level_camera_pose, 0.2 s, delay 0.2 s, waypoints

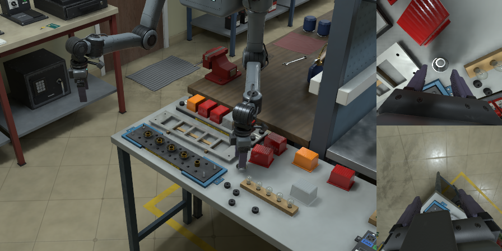R -448 946 1642, 0 100 0, -13 0 99, 94. L 192 1098 1381, 0 100 0, 11 0 -99, 58. Base. Camera 1154, -1 56 83, 100 1 0
R388737661500600500487500599094 L548775595500600500511500401058 B500500500

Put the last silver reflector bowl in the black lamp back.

R388737660 L549776595500600500512500401058
